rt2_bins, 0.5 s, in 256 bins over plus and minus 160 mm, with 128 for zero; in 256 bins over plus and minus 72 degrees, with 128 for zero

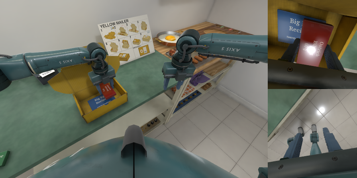R 455 -174 152, 0 -1 -100, 4 -100 1, 50. L 497 145 90, 0 0 -100, 57 -82 0, 57. Base. Head 0 48. Camera 108 0 520, 67 0 -74, 0 -100 0

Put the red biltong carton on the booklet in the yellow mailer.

0 128 128 128 128 128 128 140 128 128 81 128 128 128 129 128 128 128 128 128
